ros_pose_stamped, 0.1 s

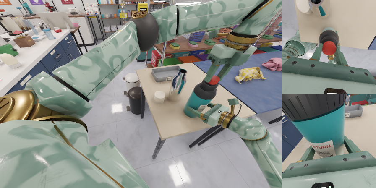R 591 49 65, 25 92 -32, 96 -26 0, 85. L 592 49 241, 0 0 -100, 78 -63 0, 40. Base. Camera 172 54 467, 51 47 -72, 68 -74 0
right_pose: {position: {x: 0.5913, y: 0.0486, z: 0.0654}, orientation: {x: -0.645, y: -0.493, z: -0.464, w: 0.355}}
right_gripper: {position: 0.0847}
left_pose: {position: {x: 0.5919, y: 0.0488, z: 0.2411}, orientation: {x: 0.903, y: 0.431, z: -0.001, w: 0.002}}
left_gripper: {position: 0.0398}
base: {forward: 0.0000, left: 0.0000, turn_left: 0.000}

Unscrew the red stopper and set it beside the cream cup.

right_pose: {position: {x: 0.5910, y: 0.0485, z: 0.0648}, orientation: {x: -0.644, y: -0.494, z: -0.465, w: 0.353}}
right_gripper: {position: 0.0747}
left_pose: {position: {x: 0.5921, y: 0.0495, z: 0.2429}, orientation: {x: 0.766, y: 0.643, z: -0.001, w: 0.000}}
left_gripper: {position: 0.0299}
